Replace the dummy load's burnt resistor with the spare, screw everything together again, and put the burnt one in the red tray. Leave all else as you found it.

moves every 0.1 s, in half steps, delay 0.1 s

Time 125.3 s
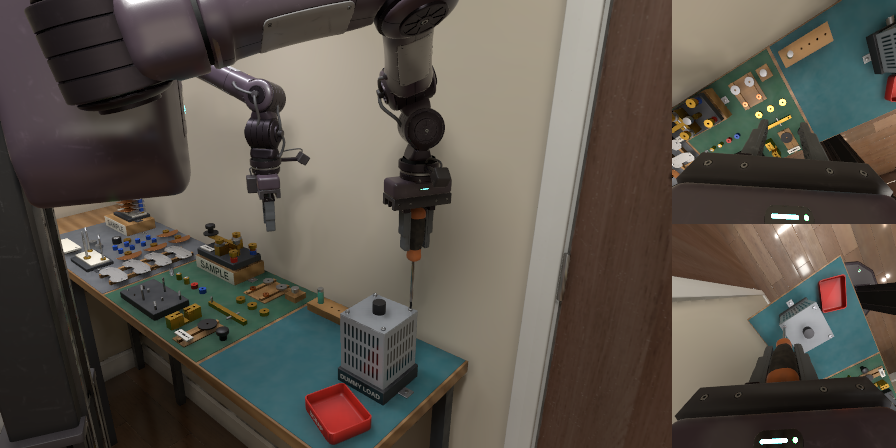C521 R537589450500600500404500473029e520487384 L462603512500600500524500403044e400502539

R495490493500604500500
R493490492501608498500
R489492487500608500500
R485494482500608500500e506514485
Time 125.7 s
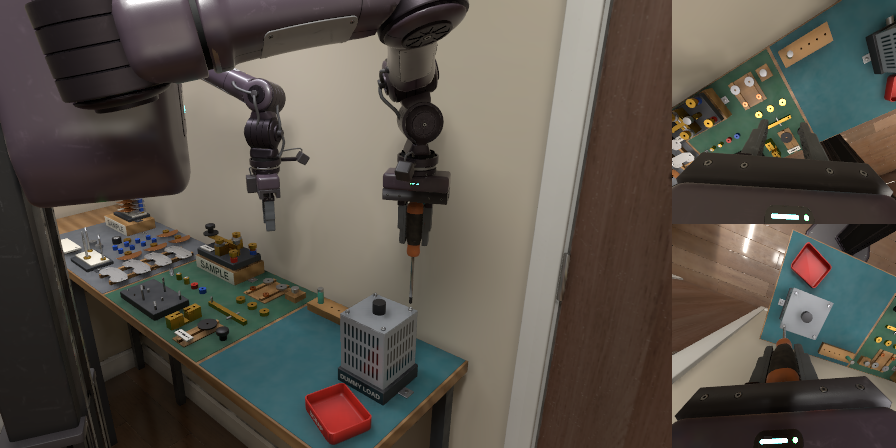C521 R536587449500600500413500550029e522492380 L462603512500600500524500403044e400502539

R479496479500608500500e504500484
R479496477500608500500e503494486
R475496475500608500500e503492481
R473498474500608500500e503496481
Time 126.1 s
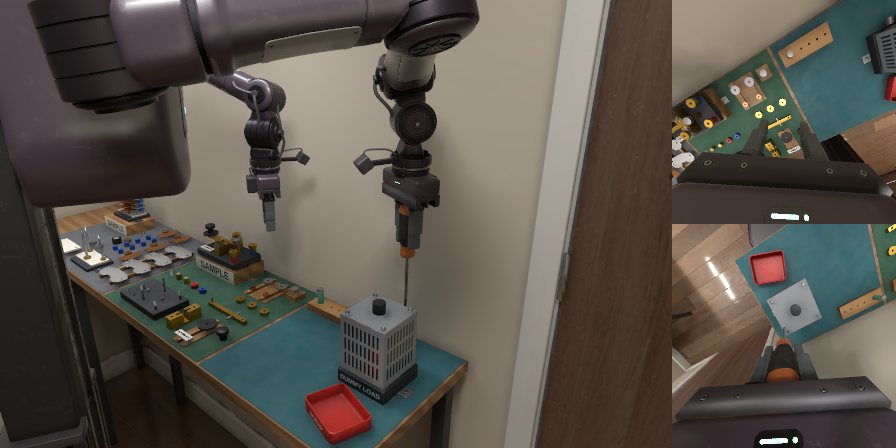C521 R532587445500600500478500598029e523491375 L462603512500600500524500403044e400502539

R473500474500608500500e503496481
R475498475500608500500e503496481
R478498474500608500500e503496483
R477498476502608501500e503502483
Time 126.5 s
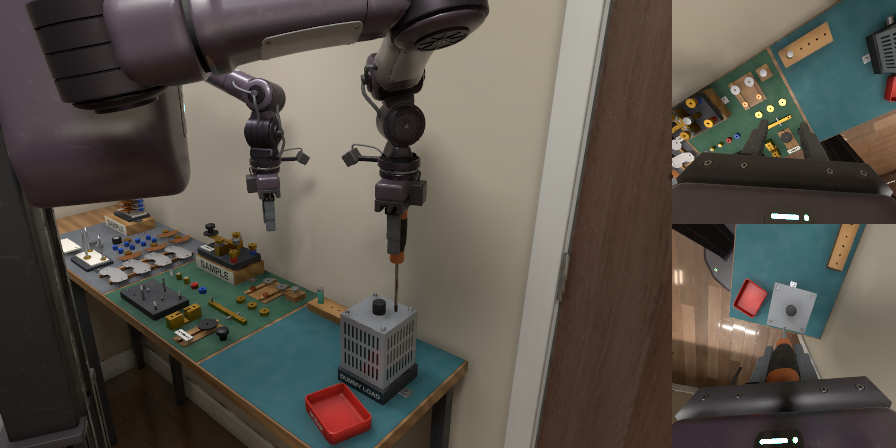C521 R526587439501600500557499582029e524490370 L462603512500600500524500403044e400502539

R480498478502608501500e503502483
R481500480499608502500e501502494
R486502483499608502500e500496496
R491504488500608500500e502510497
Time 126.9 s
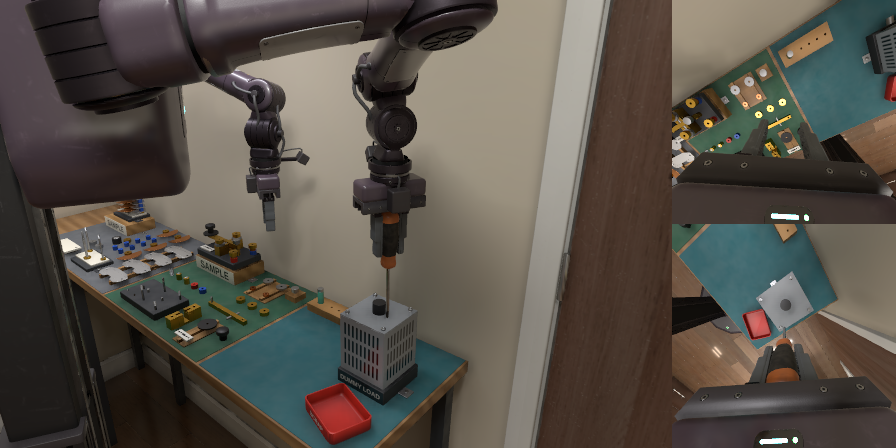C521 R522587435500600500599500513029e524489367 L462603512500600500524500403044e400502539

R495506493500608500500e501504498
R497508496502608501500e500508504
R499508497502608501500e502520501
R500508496500600500500
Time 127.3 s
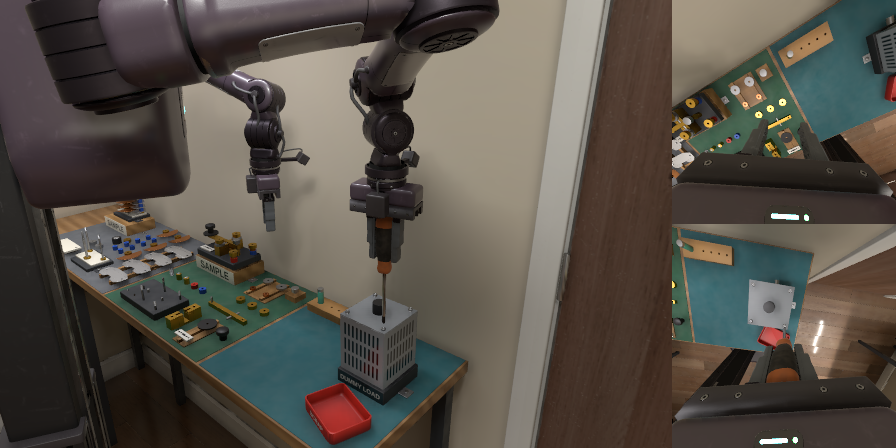C521 R522589435500600500576500435029e525492366 L462603512500600500524500403044e400502539

R499504497500562500500
hold
hold
R497498496500500500500
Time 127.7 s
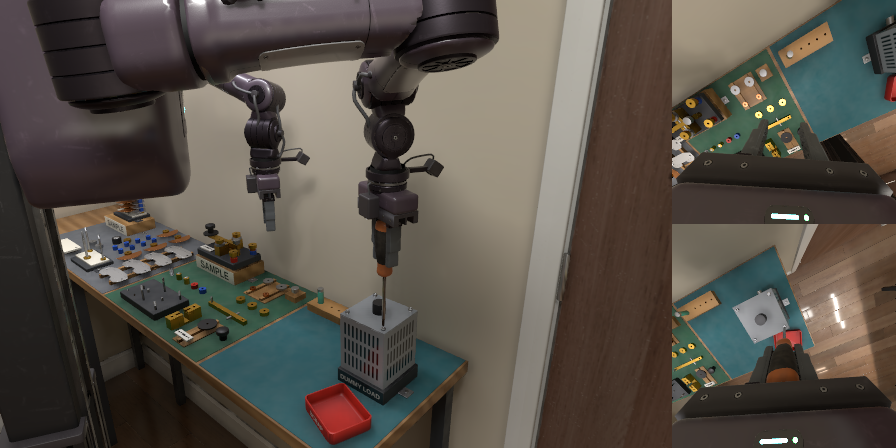C521 R522590435500600500547500412029e525495365 L462603512500600500524500403044e400502539

hold
hold
R499506497500498500500
R499514497500488500500
R497510496501452498500
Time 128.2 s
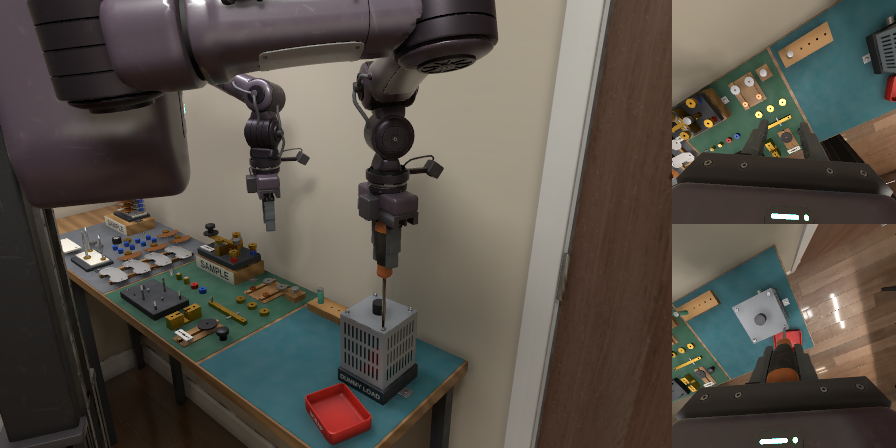C521 R522591435500600500550500413029e525495366 L462603512500600500524500403044e400502539

R497504498501416498500e498482508
R497502498500402500500
R497502496500398500500e495474513
R497502496500396500500
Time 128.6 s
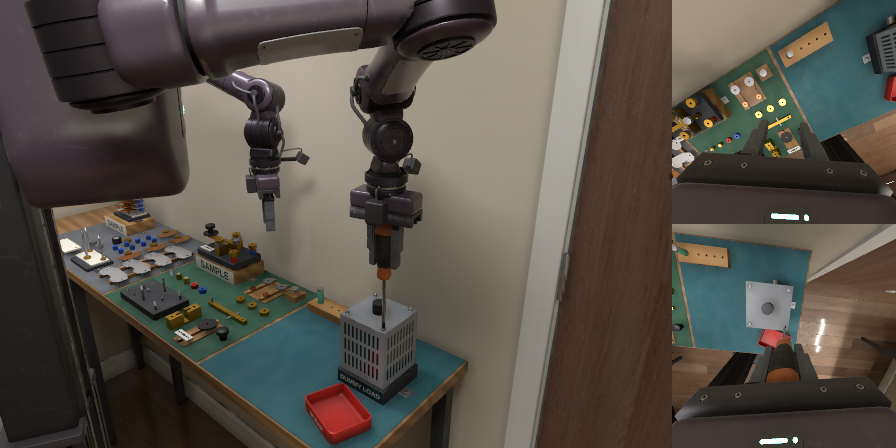C521 R522591434500600500594500466029e524490367 L462603512500600500524500403044e400502539

R497502496500396500500
R496502495500398500500e493476517
R496502495500398500500
R496502495500398500500e491472516
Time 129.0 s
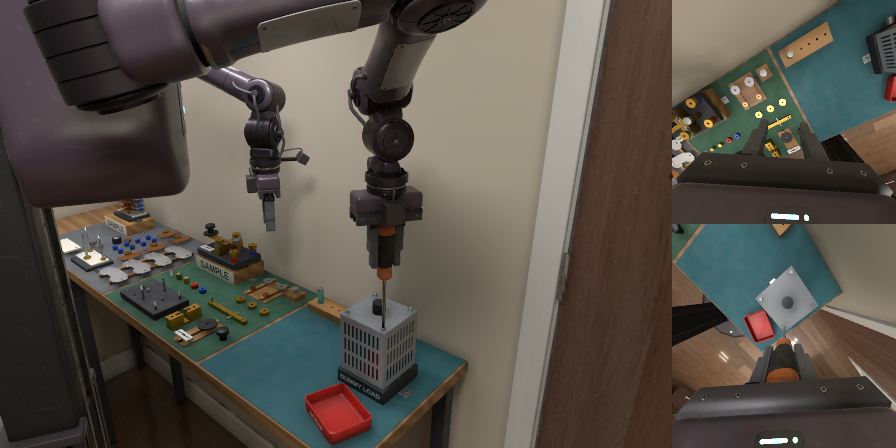C521 R521591434500600500590500543029e523484370 L462603512500600500524500403044e400502539

R497502494500398500500
R497502494500396500500
R498502495500396500500e487470520
R498502495500398500500
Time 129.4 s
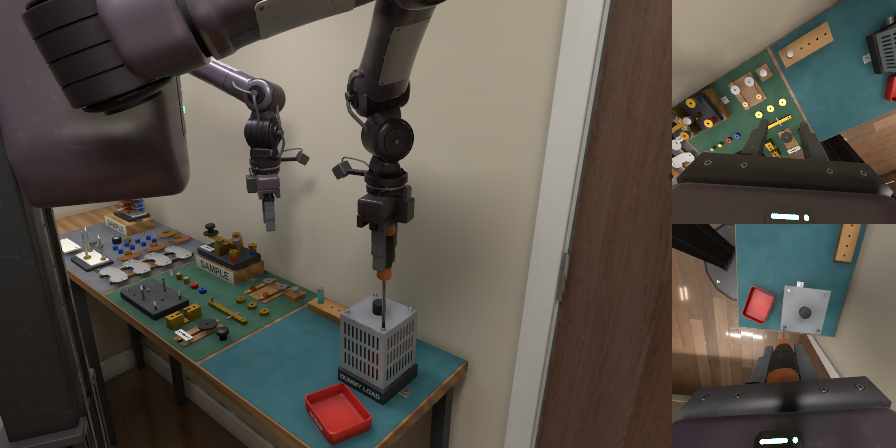C521 R521591434500600500534500594029e520478373 L462603512500600500524500403044e400502539

R498502495500398500500e495490509
R498502495500398500500e502506501
R498502495500398500500e501504503
R498502495500398500500e502506501
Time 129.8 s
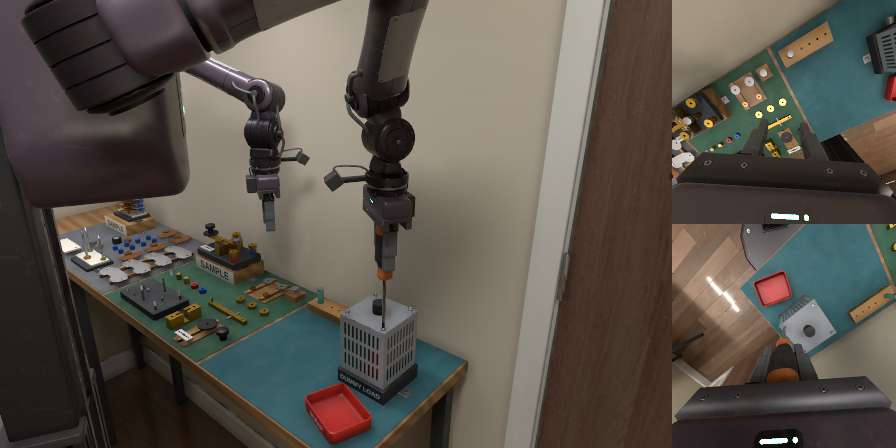C521 R522591434500600500458500591029e520476373 L462603512500600500524500403044e400502539

R500502496500398500500e501502503
R500502496500398500500e501506507
R499502497500398500500e503508504
R499502497500398500500e500504504
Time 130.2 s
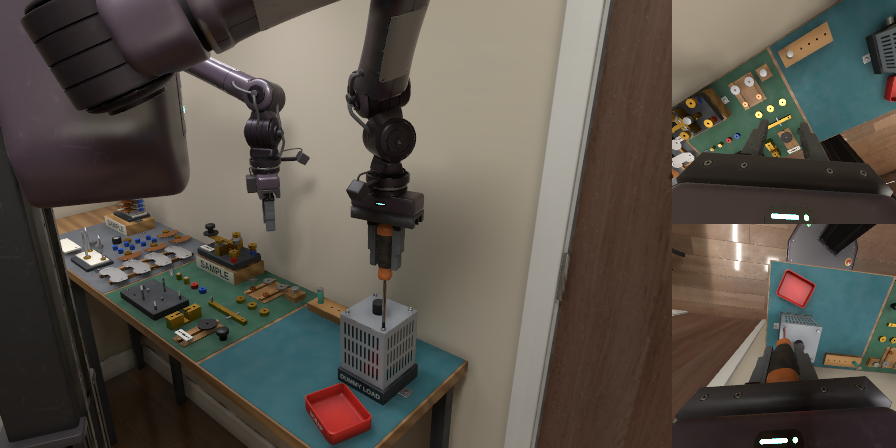C521 R522591434500600500406500534029e520476373 L462603512500600500524500403044e400502539

R499502497500398500500e501506503
R499502497500398500500e501502503
R499502497500398500500e502504505
R499502497500398500500e498500508
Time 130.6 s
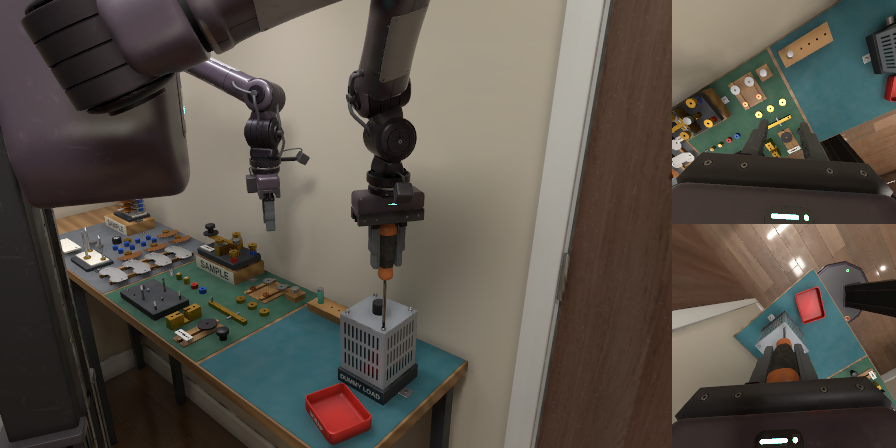C521 R522591434500600500410500457029e520476373 L462603512500600500524500403044e400502539

R499502497500398500500e499502506
R498502499501398498500
R498502499501398498500
R498502499500398500500
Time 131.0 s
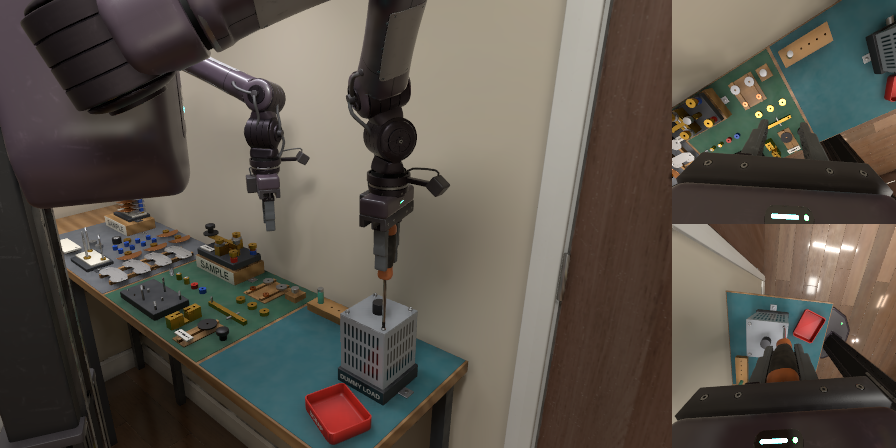C521 R522591434500600500466500406029e518474375 L462603512500600500524500403044e400502539

R498502499500404500500
R497502498501440498500
hold
R499502497500498500500
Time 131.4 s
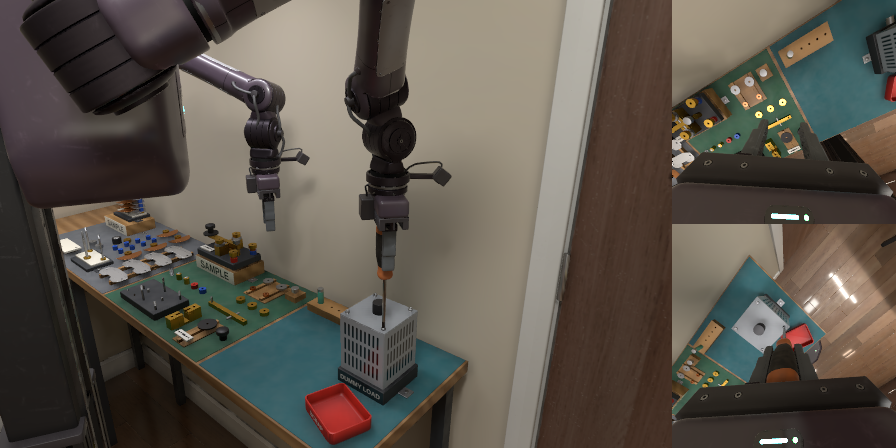C521 R522591434500600500511500401029e516470378 L462603512500600500524500403044e400502539

hold
hold
R497494496
R497488496501508498500
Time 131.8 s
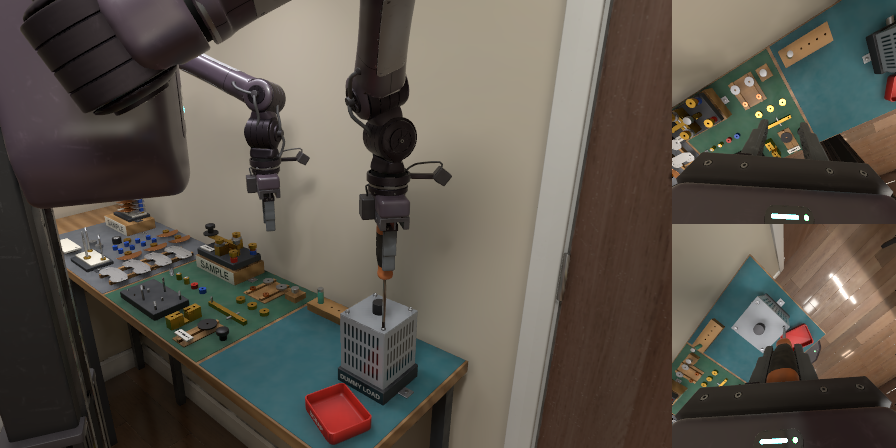C521 R522591434500600500512500401029e516470378 L462603512500600500524500403044e400502539

R499488497500546500500
R497494496500586500500
R498498495500602500500
R500498496500606500500
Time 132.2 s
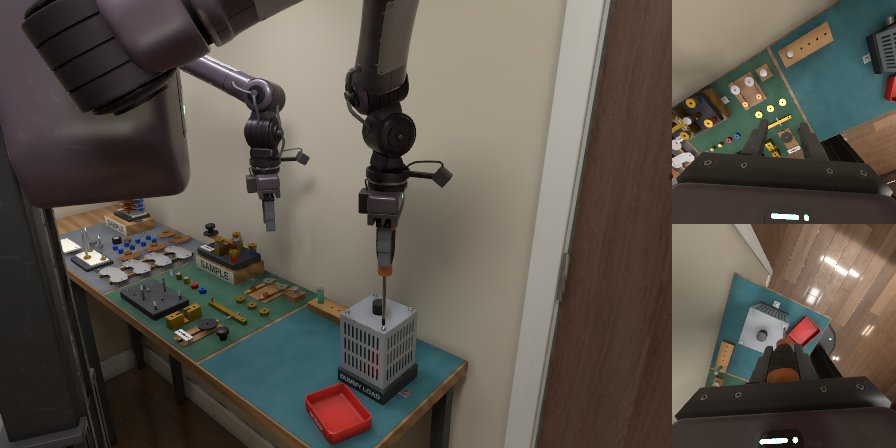C521 R522590434500600500458500409029e518473374 L462603512500600500524500403044e400502539

R500498496500606500500
R497500496501606498500
R496500495501606498500
R496498495502606501500e510526487
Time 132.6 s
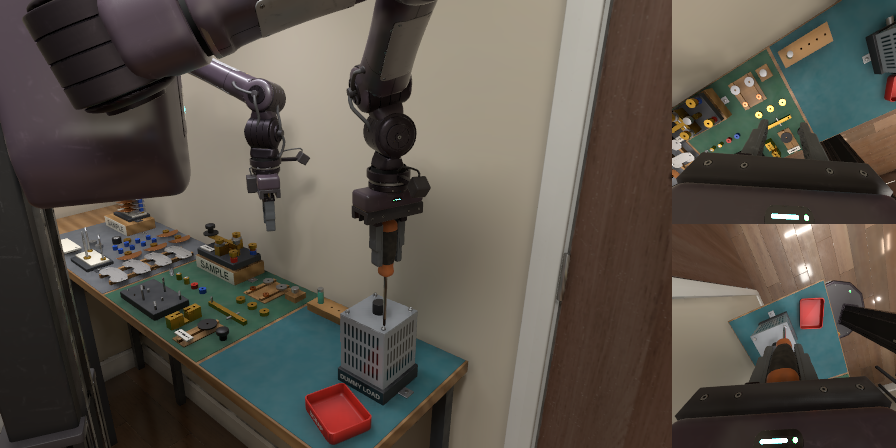C521 R522590434500600500405500469029e522481370 L462603512500600500524500403044e400502539

R497498496502606501500
R497498496500606500500
R496498495500606500500
R497498496500604500500
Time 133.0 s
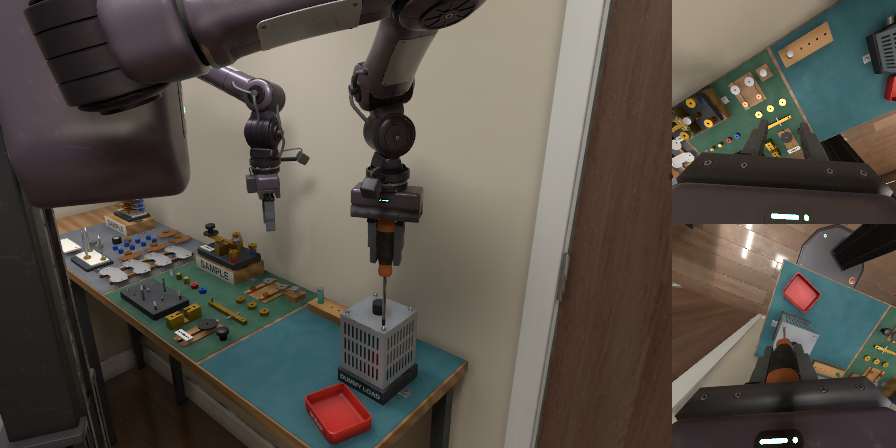C521 R522590434500600500412500548029e524487367 L462603512500600500524500403044e400502539

R497500496500606500500
R497500498500606500500e504522497
R497498498500606500500
R497498498500606500500e501506503
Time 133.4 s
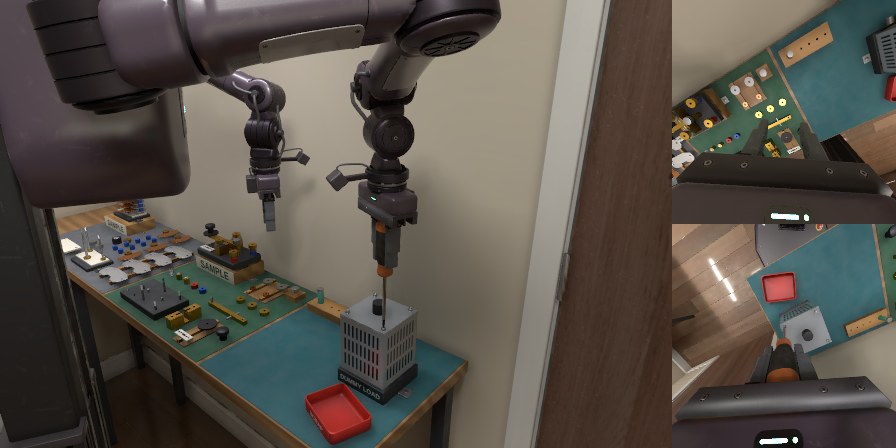C521 R521590434500600500475500597029e525492365 L462603512500600500524500403044e400502539

R497500498500606500500
R497498501500606500500e500498504
R498498499500606500500e500498504
R498498499500606500500e500498504
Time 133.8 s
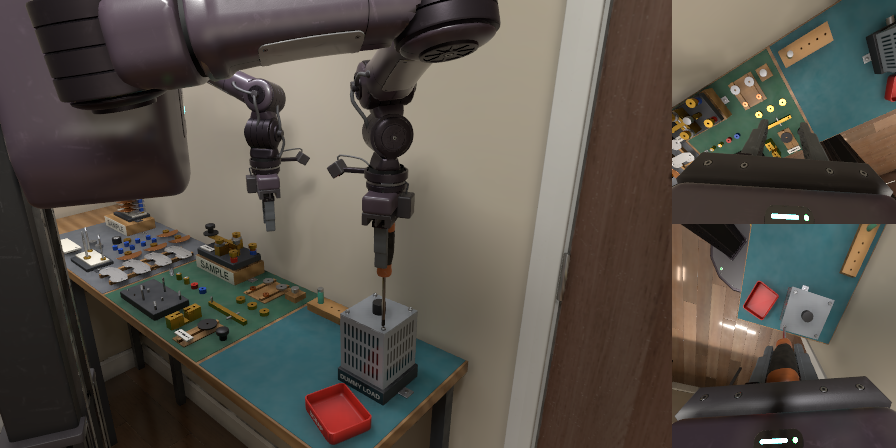C521 R521590434500600500553500585029e525492365 L462603512500600500524500403044e400502539

R498498499500606500500e500498504
R498498499500606500500e500502504
R498498499500606500500e500500504
R499498497500598500500
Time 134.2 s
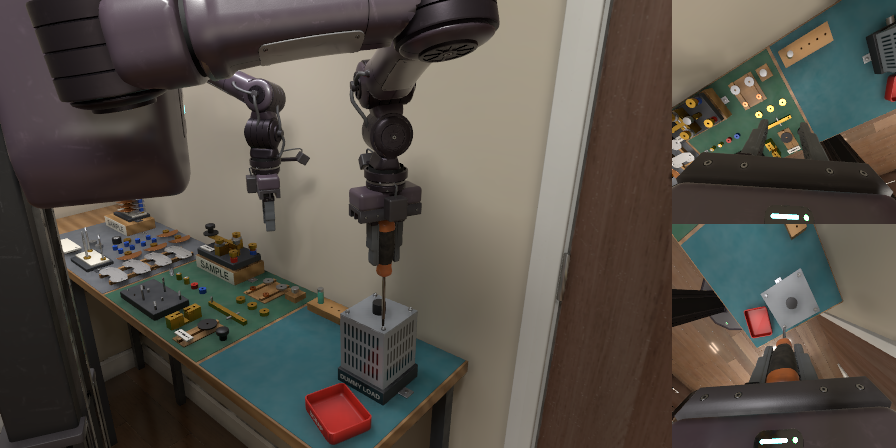C521 R521590434500600500598500519029e525492366 L462603512500600500524500403044e400502539

R499498497500560500500
R499500497500520500500
hold
hold
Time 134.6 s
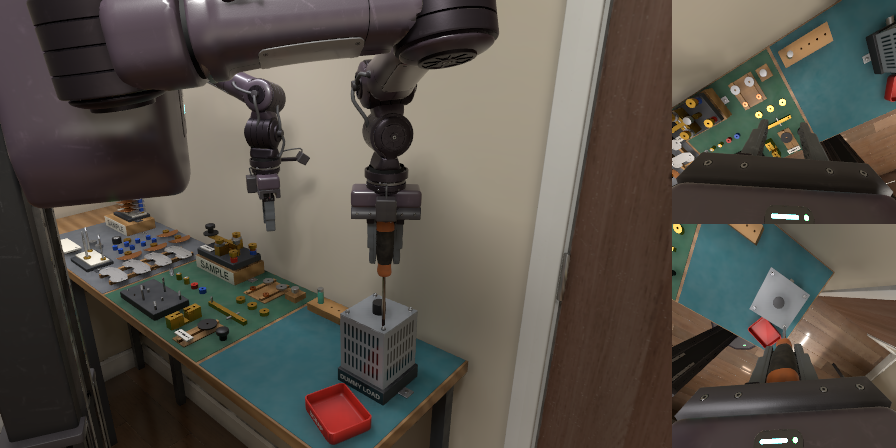C521 R521590434500600500600500492029e525494366 L462603512500600500524500403044e400502539

R497506496500498500500
R497512496500488500500e500496504
R497508496500450500500
R497502496500412500500
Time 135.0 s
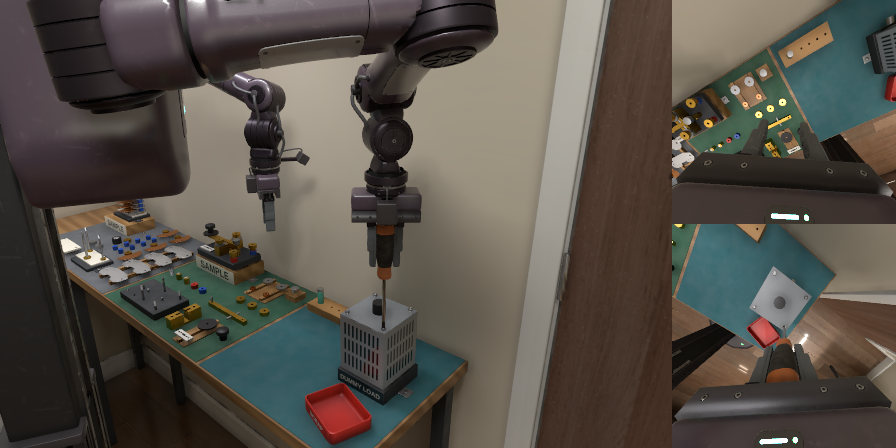C521 R521591434500600500600500510029e525493367 L462603512500600500524500403044e400502539

R496502495500398500500
R496502495500394500500e495470509
R497502494500394500500
R498502495500396500500
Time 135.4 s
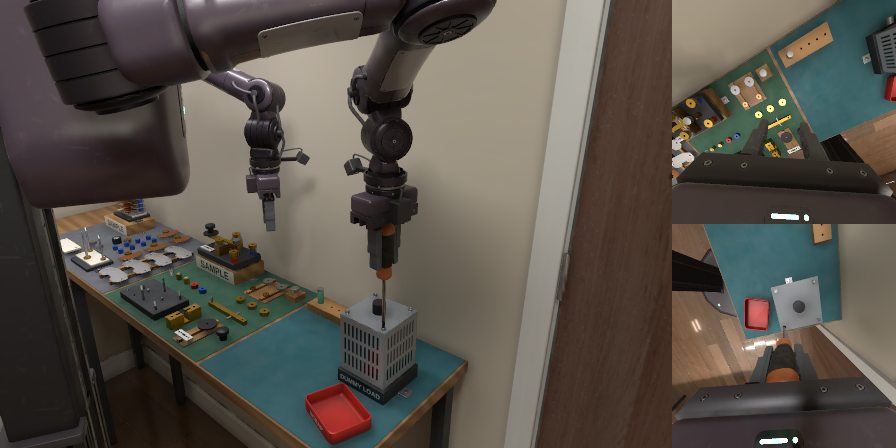C521 R521591434500600500563500578029e524487368 L462603512500600500524500403044e400502539

R498502495500394500500e492474514
R498502495500394500500
R498502495500394500500
R498502495500394500500e488472521
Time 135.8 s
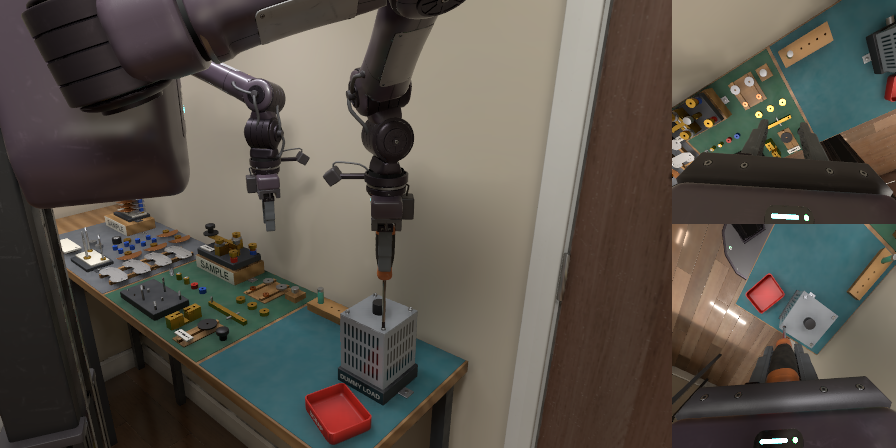C521 R521591434500600501486499599029e522481370 L462603512500600500524500403044e400502539

R500502496500396500500
R499502497498394499500e491482516
R499502497498394499500e495492513
R500502496500394500500e500502504
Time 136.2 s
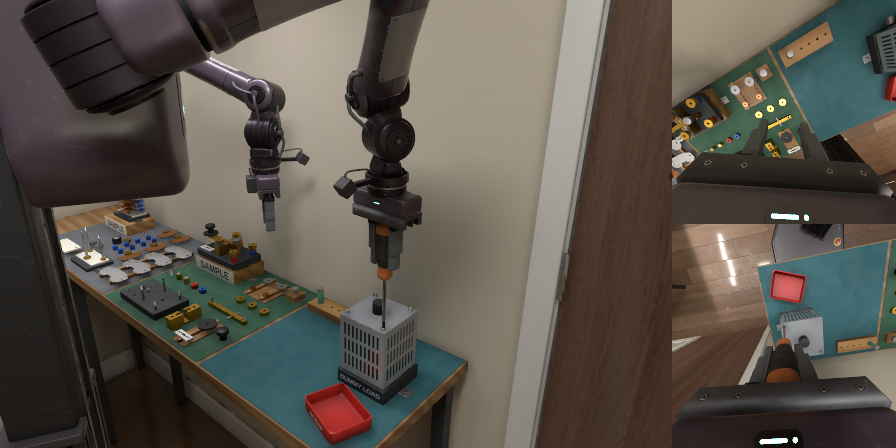C521 R522591434500600500419500558029e520476374 L462603512500600500524500403044e400502539

R500502496500394500500e503510499
R500502496500396500500e501506503
R499502497500396500500e502508505
R499502497500394500500e501504507
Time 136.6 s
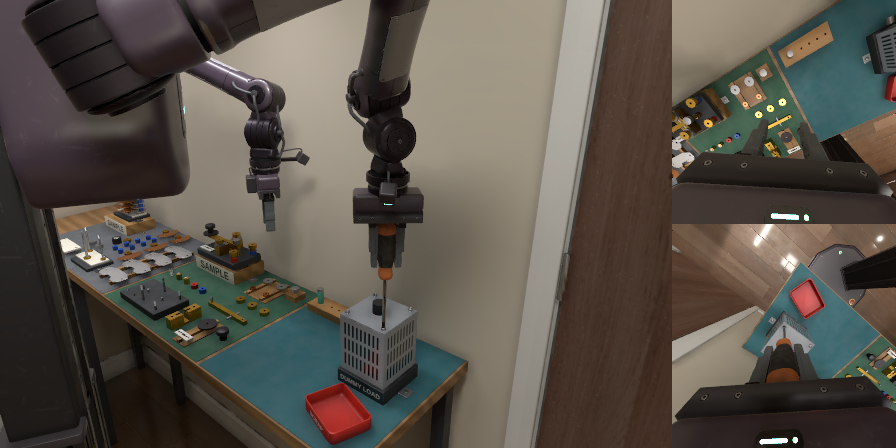C521 R522591434500600500402500481029e520476373 L462603512500600500524500403044e400502539

R501502498500394500500e501506507
R500502500500396500500
R498502499501396498500e498500508
R498502499501394498500
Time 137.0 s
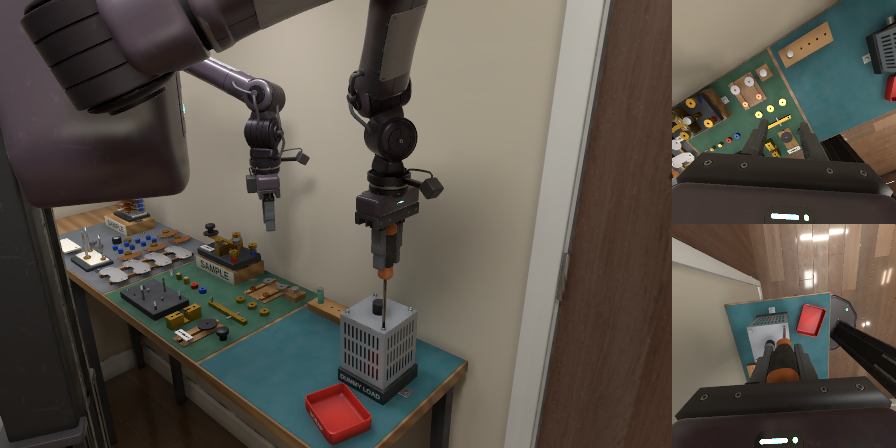C521 R522591434500600500446500416029e519475374 L462603512500600500524500403044e400502539

R498502499500394500500
R498500499500402500500
R497494498501440498500
R497488496500486500500
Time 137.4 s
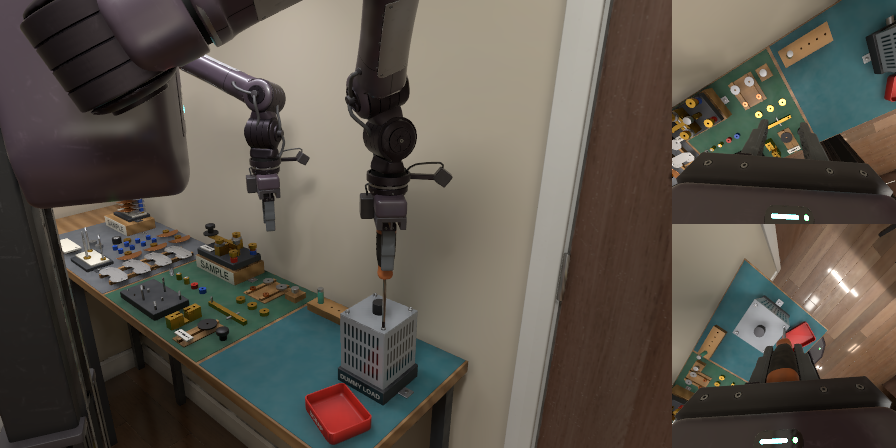C521 R522591434500600500510500400029e517471377 L462603512500600500524500403044e400502539

R499488497500542500500
R500494496500586500500
R501498494500604500500
R500498496500606500500
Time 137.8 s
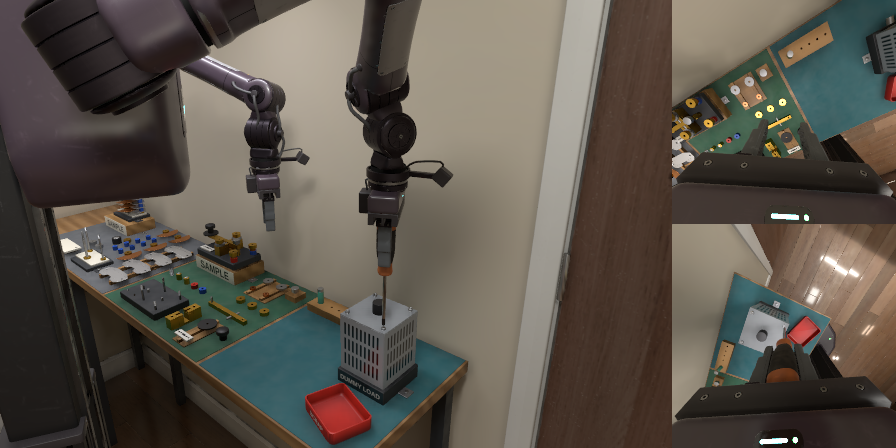C521 R522590434500600500458500409029e519475374 L462603512500600500524500403044e400502539

R497498496500604500500
R497498496501606498500
R496498495501606498500
R497498494500606500500
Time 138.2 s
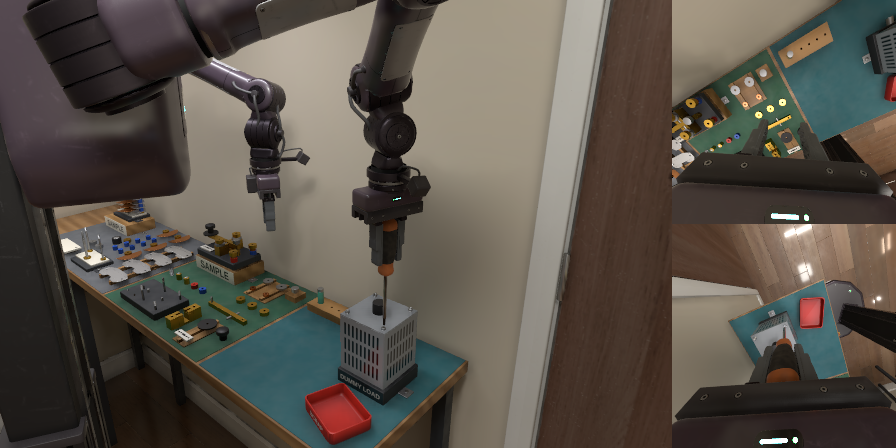C521 R522589434500600500405500469029e522481369 L462603512500600500524500403044e400502539

R498500495500606500500e509526489
R497500496500606500500
R497498498500606500500e506522494
R497498496500606500500e503514499
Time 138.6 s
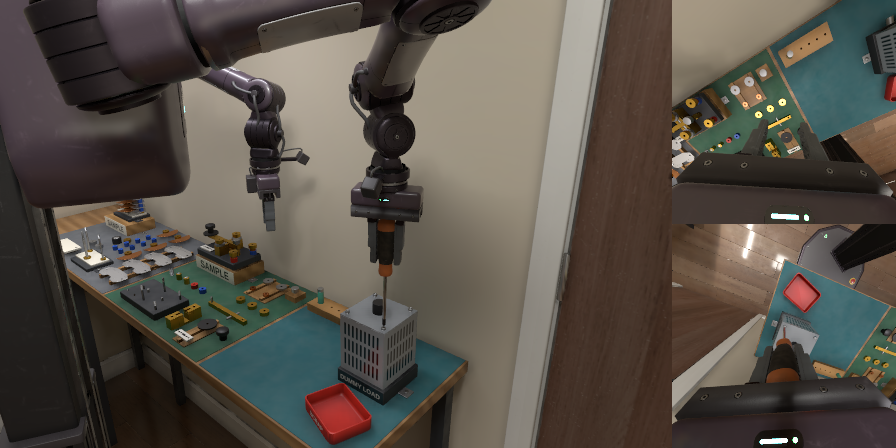C521 R522589434500600500412500548029e524487367 L462603512500600500524500403044e400502539

R497498498500606500500
R495498497500606500500
R495500497500606500500
R498500499501606498500e501510503
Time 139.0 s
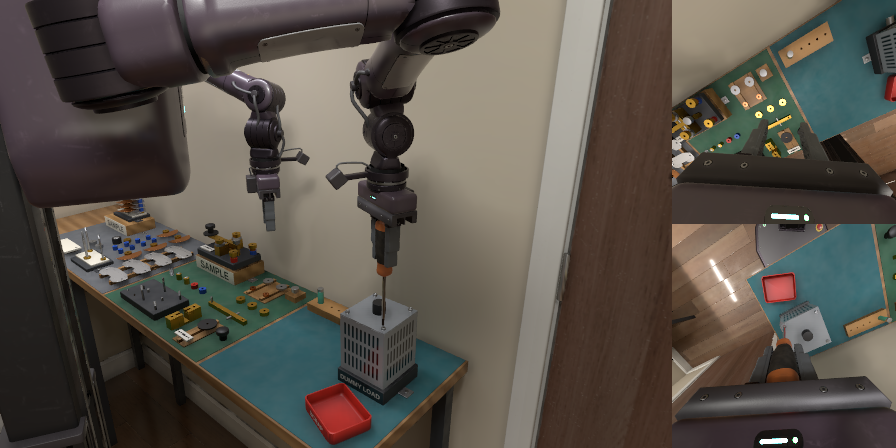C521 R521590434500600500475500597029e525492365 L462603512500600500524500403044e400502539

R498498499501606498500e499496506
R497498498500604500500e499496506
R497498498502606501500e499502506
R498498499502606501500e500508504
